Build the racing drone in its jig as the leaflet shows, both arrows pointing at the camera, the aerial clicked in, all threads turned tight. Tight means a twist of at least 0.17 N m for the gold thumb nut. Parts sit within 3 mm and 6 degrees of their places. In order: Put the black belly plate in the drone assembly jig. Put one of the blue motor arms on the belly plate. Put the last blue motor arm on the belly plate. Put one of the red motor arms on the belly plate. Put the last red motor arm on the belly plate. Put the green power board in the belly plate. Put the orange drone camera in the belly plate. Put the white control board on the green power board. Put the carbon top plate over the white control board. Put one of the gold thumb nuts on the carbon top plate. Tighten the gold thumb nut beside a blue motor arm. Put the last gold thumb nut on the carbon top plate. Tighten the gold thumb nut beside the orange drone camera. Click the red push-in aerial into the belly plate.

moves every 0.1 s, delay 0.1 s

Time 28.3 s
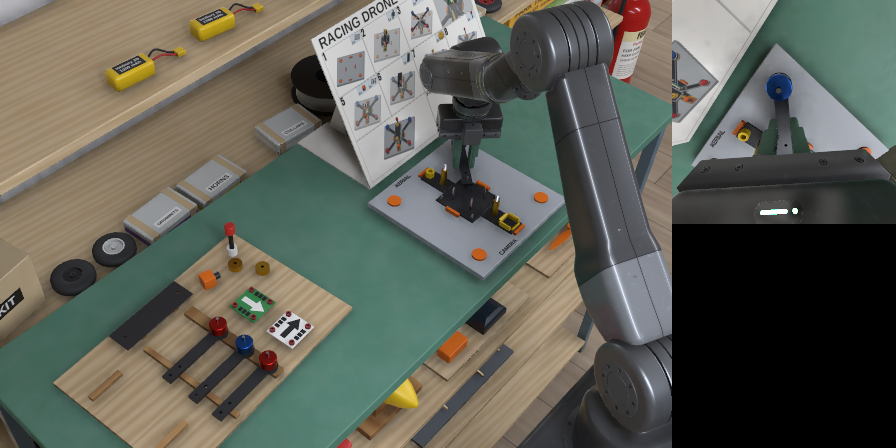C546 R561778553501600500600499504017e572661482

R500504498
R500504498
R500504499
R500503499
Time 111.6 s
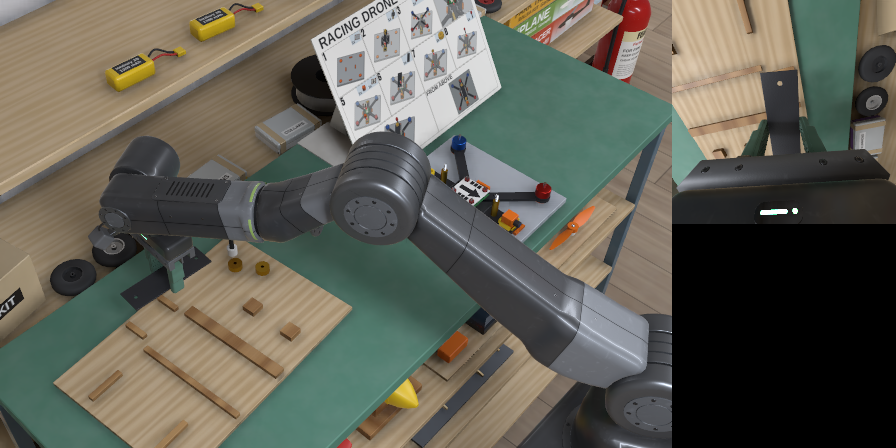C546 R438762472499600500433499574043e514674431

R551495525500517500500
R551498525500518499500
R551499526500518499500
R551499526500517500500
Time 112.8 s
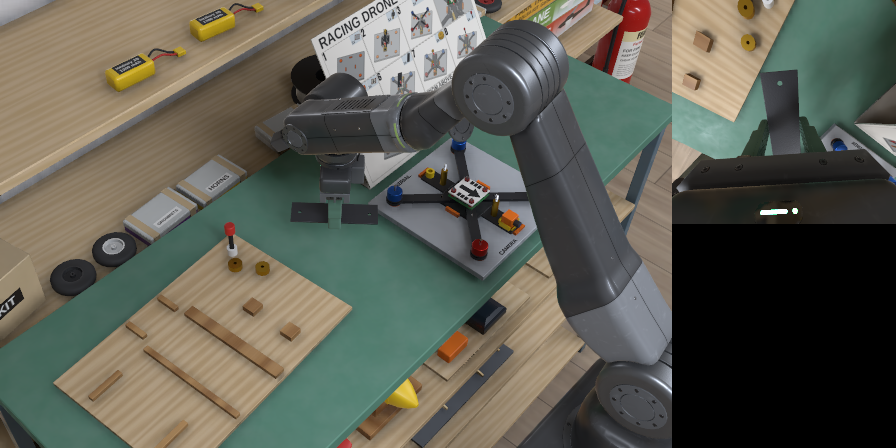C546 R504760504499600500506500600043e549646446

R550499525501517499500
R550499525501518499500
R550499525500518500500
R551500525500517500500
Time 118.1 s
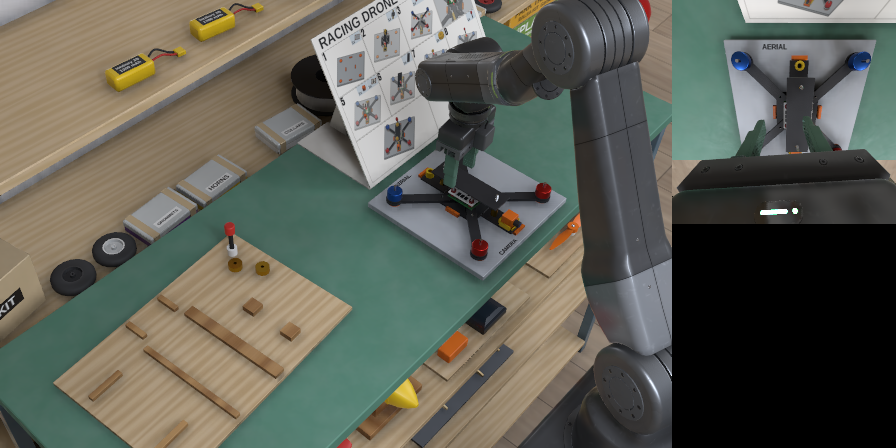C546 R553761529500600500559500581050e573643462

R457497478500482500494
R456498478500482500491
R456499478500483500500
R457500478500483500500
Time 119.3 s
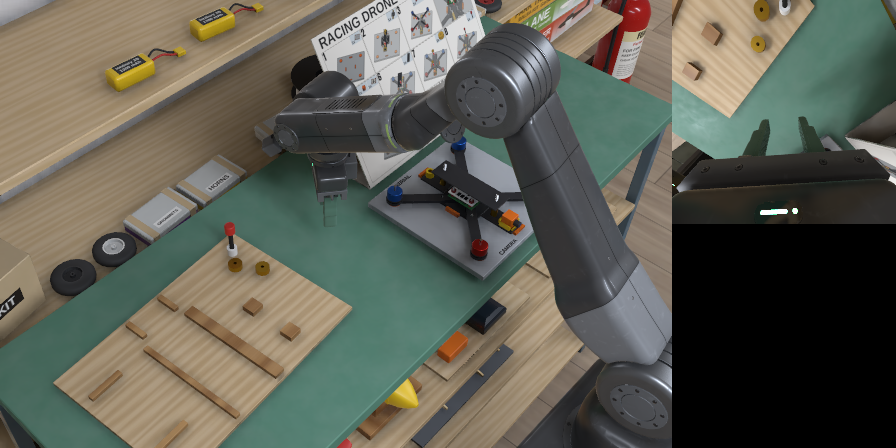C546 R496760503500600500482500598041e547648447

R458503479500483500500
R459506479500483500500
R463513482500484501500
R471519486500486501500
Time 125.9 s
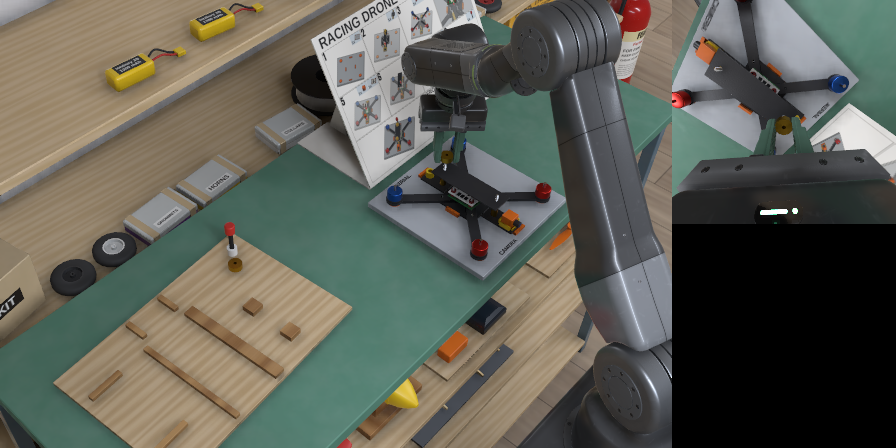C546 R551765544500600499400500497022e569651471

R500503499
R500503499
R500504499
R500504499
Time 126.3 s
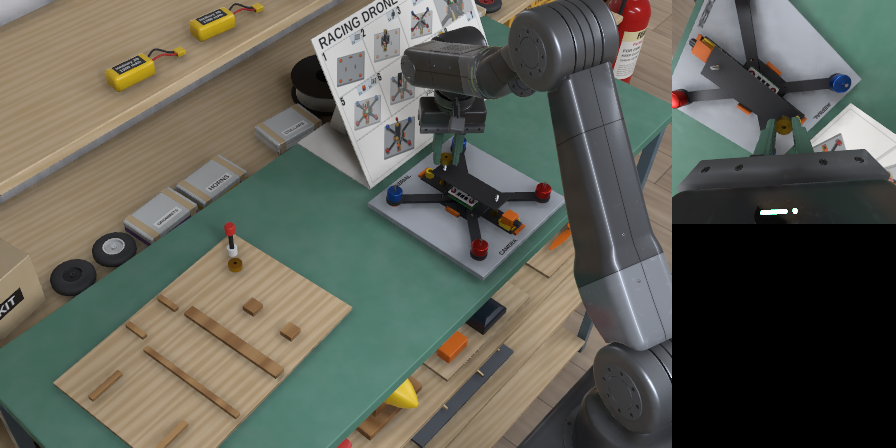C546 R551767544500600499400500497022e569652472

R501503499
R500505499
R500504499
R500503499
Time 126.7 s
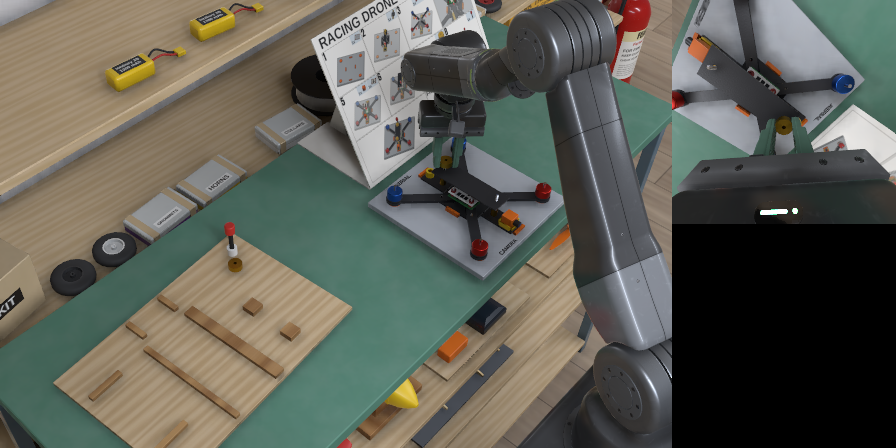C546 R551769544500600499400500497022e569653473

hold
hold
R500500499501513500500
R500500499501529500500
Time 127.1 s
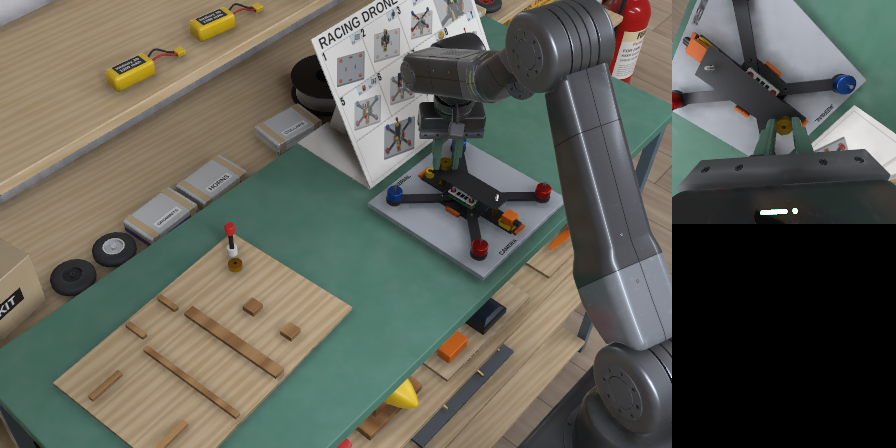C546 R551769544500600499400500497022e568654473

R500500499500542500500
R500500499500551500500
R500500499500555500500
R500500499500555500500
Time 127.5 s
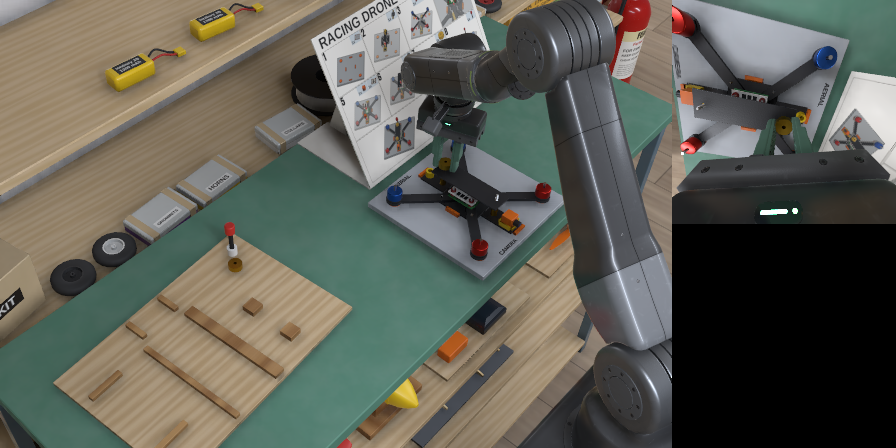C546 R551770544500600500415500552022e569653473

R500500499500555500500
R500500499500556500500
R500500499500556500500
R499500499500555500500
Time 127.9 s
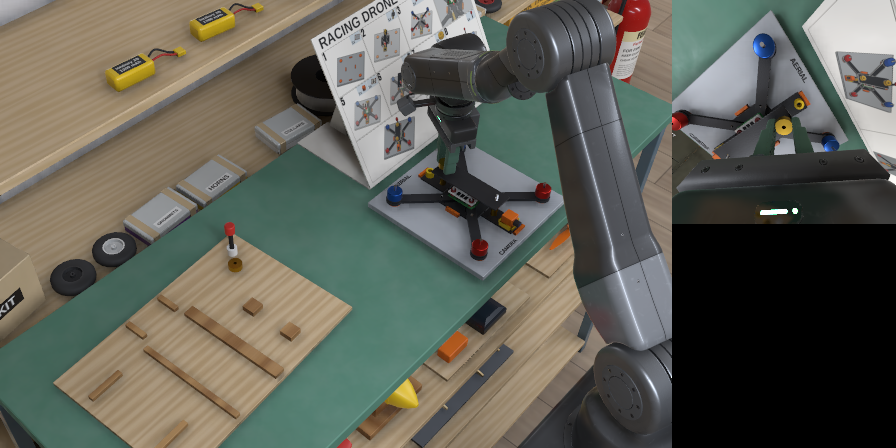C546 R551770544500600500481500598022e569653473

R499500499500555500500
R499500499500556500500
R499500499500556500500
R499500499500555500500
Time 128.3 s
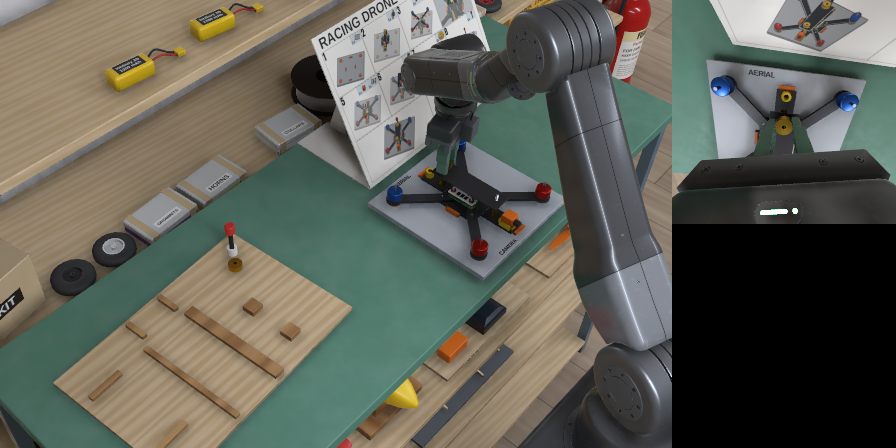C546 R551770543500600500560500580022e568653473

R499500499500555500500
R499500500500556500500
R499500500500556500500
R500500500500555500500
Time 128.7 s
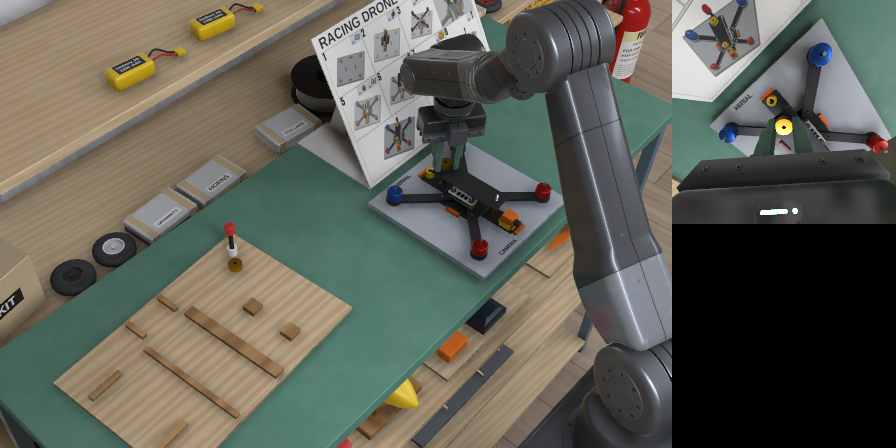C546 R551770543500600500599500510022e568653473

R500500500500555500500
R500500500500556500500
R500500500500556500500
R500500500500556500500
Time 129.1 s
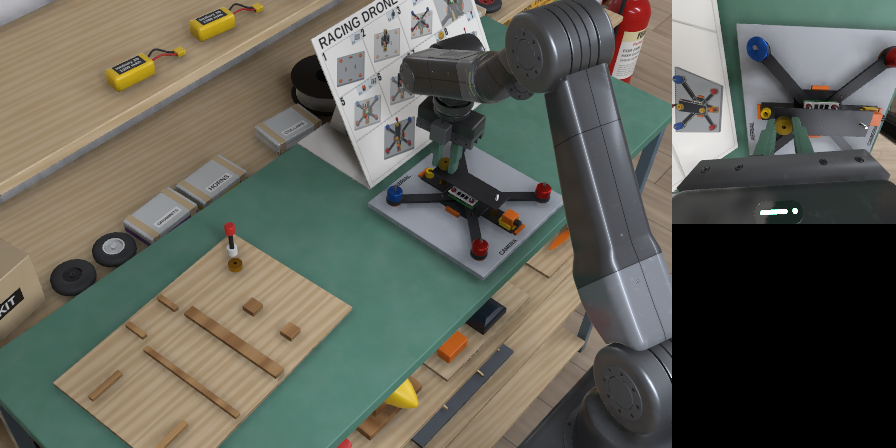C546 R551770543500600499575499434022e568654473

R500499499500555500500
R500499499500555500500
R500499499500555500500
R500499499500554500500
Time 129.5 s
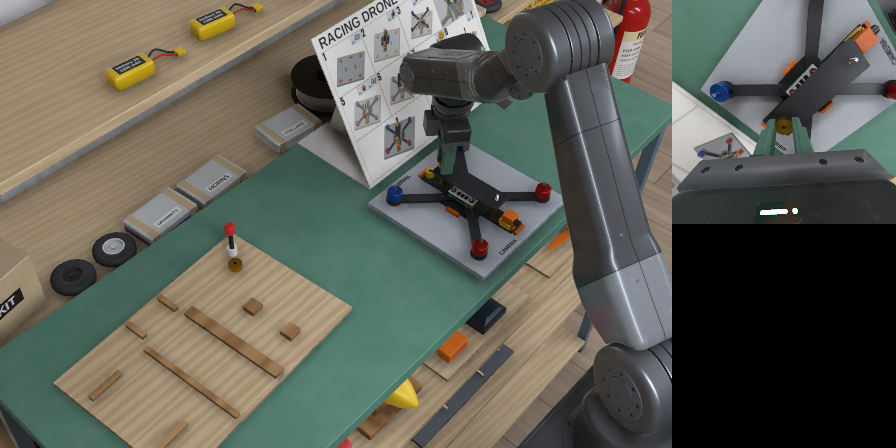C546 R551770544500600499501499400022e568654473

R500499499500546500500
R500499499500536500511
R500499499500520500500
R500499499500507500500
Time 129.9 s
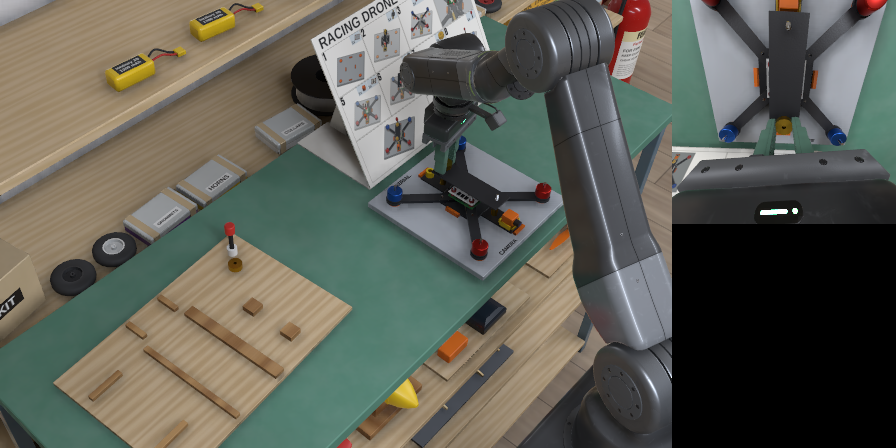C546 R551770544500600500438500422022e568654473

hold
R501499499500497500500
R501499498500486500500
R501499498500472500500
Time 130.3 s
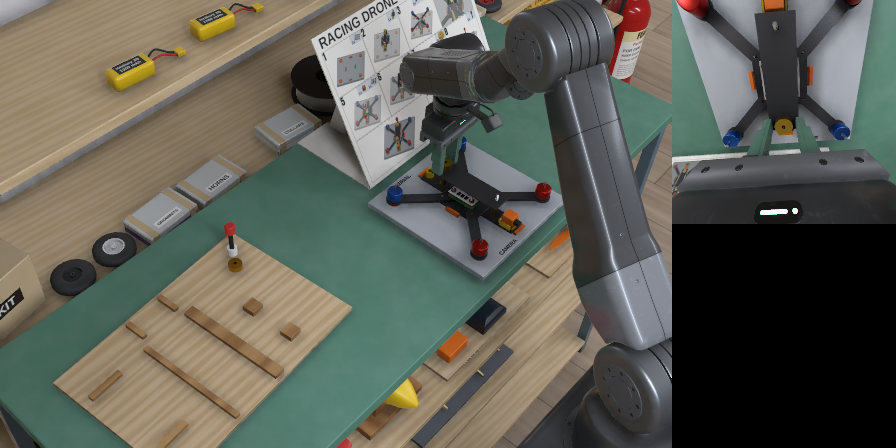C546 R551770544500600499434500425033e568654473

R500499499500458500500
R500499499500449500500
R500499499500446500500
R500499499500445501500
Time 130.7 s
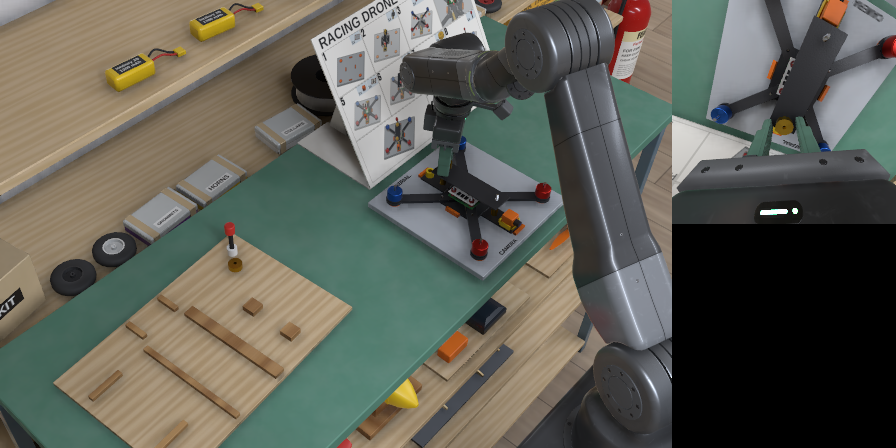C546 R551770544500600499486499401033e568654473

R500499499500445501500
R501499499500445500500
R501499498500444500500
R500500498500444500500
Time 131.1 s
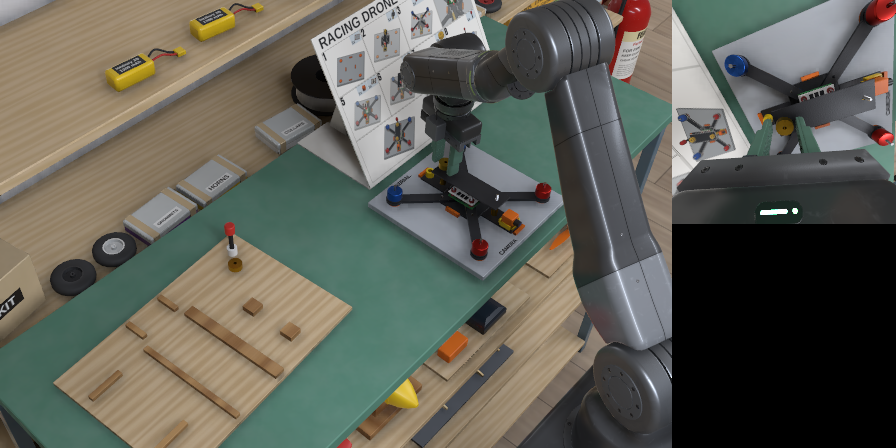C546 R551769544500600499563500422033e568654473

R500500499500445500500
R500499499500445500500
R500499499500445500500
R500499499500445500500
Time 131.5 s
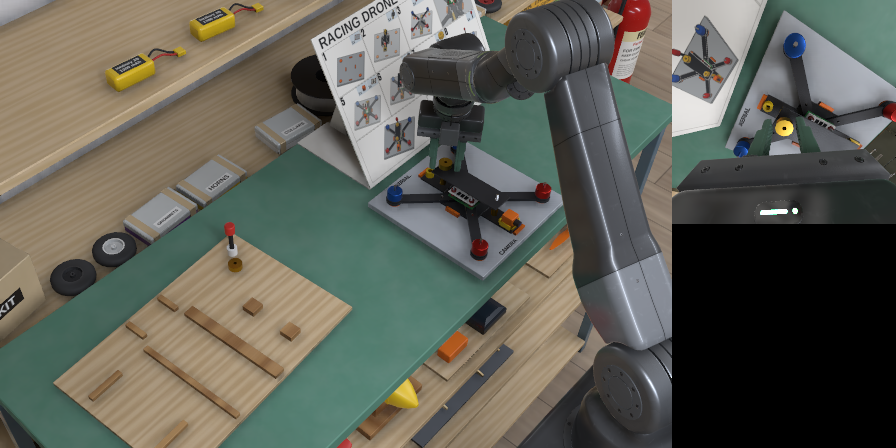C546 R551770544500600499600500495033e568654473

R500499499500445500500
R500499499500445500500
R500499499500444500500
R500499499500444501500
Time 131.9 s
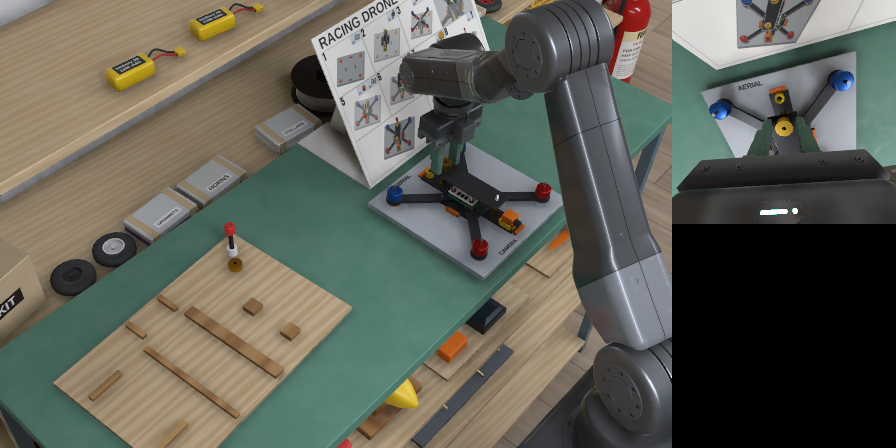C546 R551770544500600500571500570033e568654473

R501499499500445501500
R501499499500445500500
R500499498501445500500
R500499498501445500500
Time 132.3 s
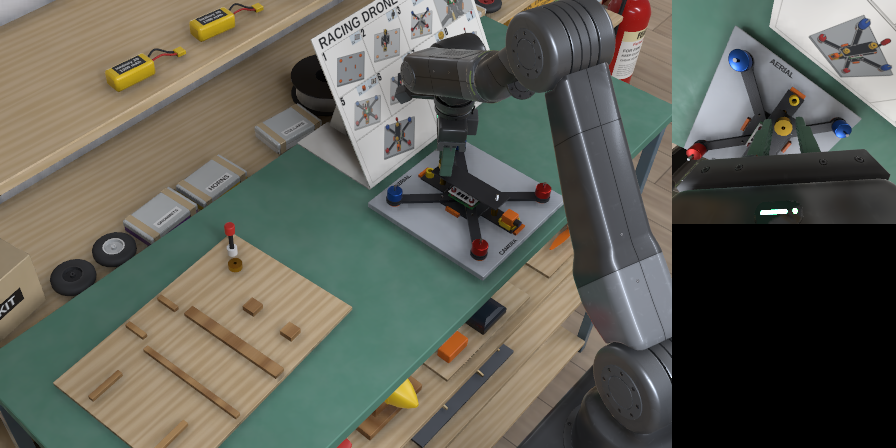C546 R551770544500600499496501600033e568654473

R500499499500445500500
R500499499500445500500
R500500499500444500500
R500499499500446500500
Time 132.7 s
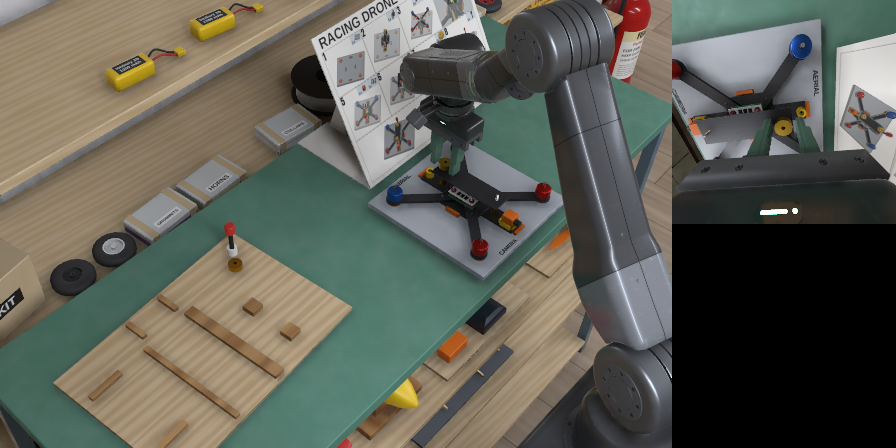C546 R551770544500600500423500564033e568653473

R500499499500454500500
R500499499500465500500
R500499499500480500500
hold
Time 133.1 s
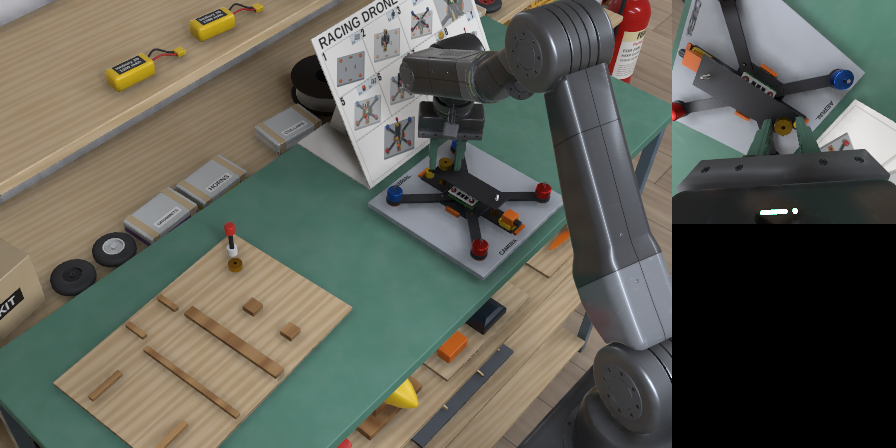C546 R551770544500600500400500501033e568654473

hold
hold
R501499498500500501467
hold
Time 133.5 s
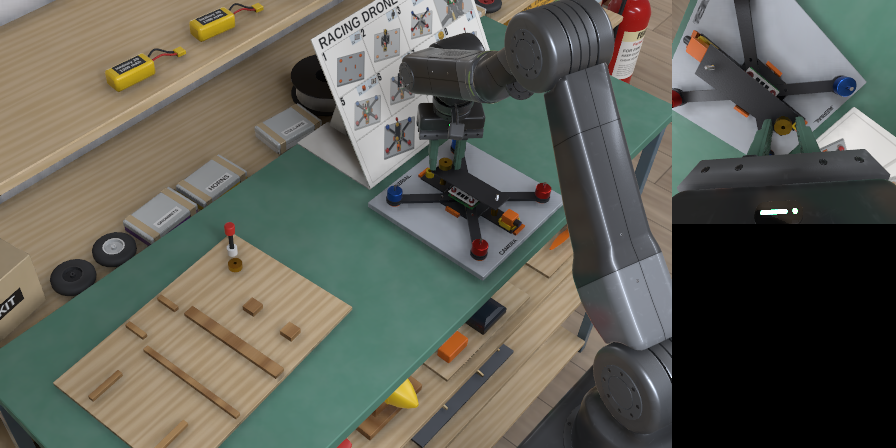C546 R551770544500600499400500495033e568654473

hold
hold
hold
hold
R500499499501507499500
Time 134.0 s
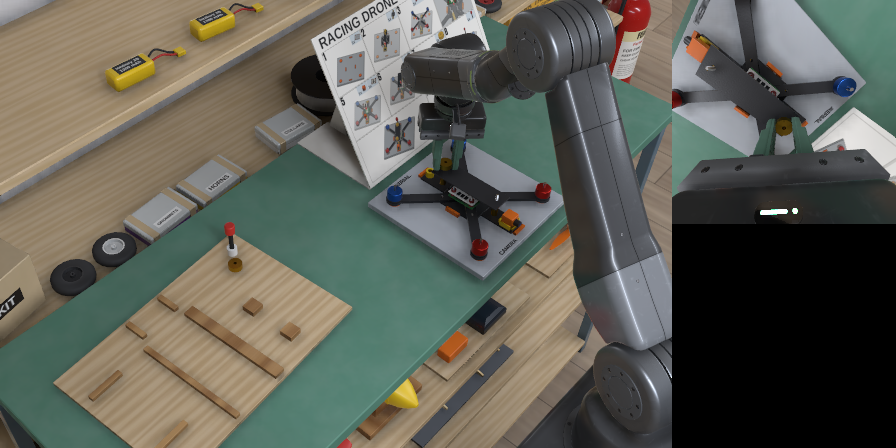C546 R551770543499600499400499495022e569653473

R500499499501521499500
R500500499500535500500
R500500500500547500500
R500500499500553500500
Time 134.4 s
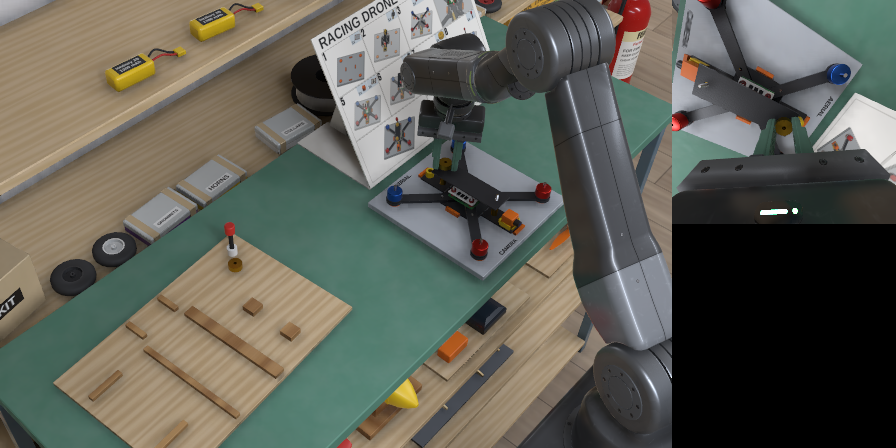C546 R551770543500600500403500524022e569653473

R500500499500555499500
R500500499500555499500
R500500499500555500500
R500500499500555500500
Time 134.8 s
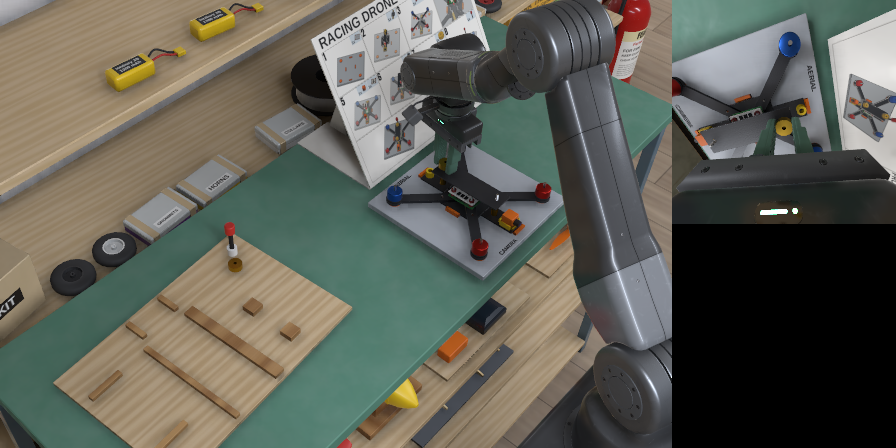C546 R551770544500600500451500587022e568653473

R500500499500556500500
R500500499500556500500
R500500499500555500500
R500500499500555500500
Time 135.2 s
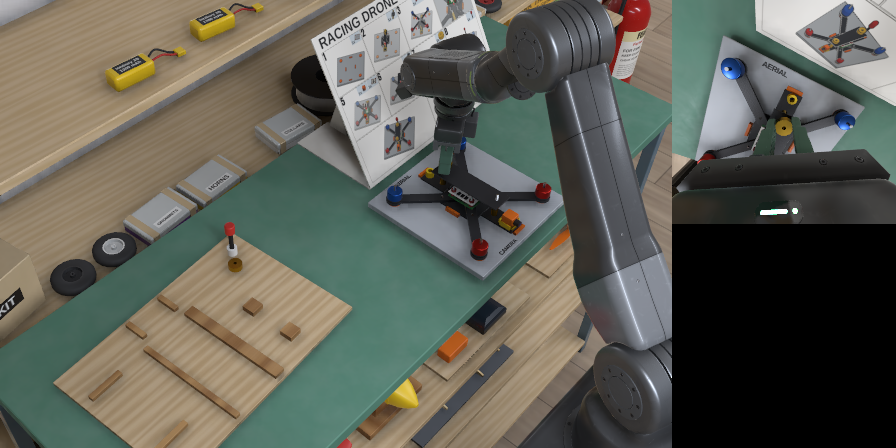C546 R551770544500600500531500595022e568653473

R500500499500555500500
R500500499500555500500
R500500499499556500500
R500500499499556500500
